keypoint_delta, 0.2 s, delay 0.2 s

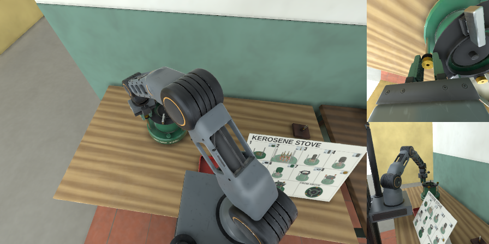R -172 631 430, 0 100 0, 85 0 53, 23. Base. Head 9 58. Camera 820, 0 85 52, 100 0 0

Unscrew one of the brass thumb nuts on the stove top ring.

R500500500537500503466500497 B500500500
